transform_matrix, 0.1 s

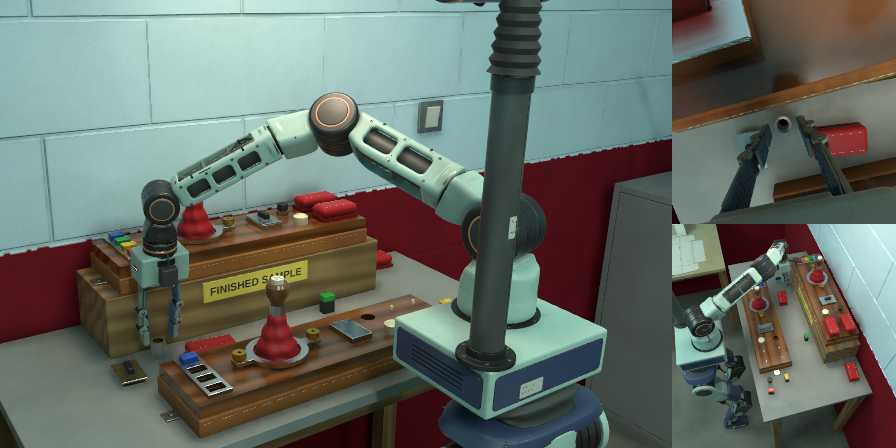R 535 402 61, 15 0 -99, 1 -100 1, 46. Base. Camera -780 907 751, 77 -55 -32, -57 -82 3
matrix: 0.988 0.007 0.152 0.535 0.007 -1.000 -0.005 0.402 0.152 0.006 -0.988 0.061; gripper: 0.046
base: 0.000 0.000 0.000

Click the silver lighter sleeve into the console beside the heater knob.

matrix: 0.987 0.007 0.161 0.536 0.008 -1.000 -0.007 0.403 0.160 0.008 -0.987 0.057
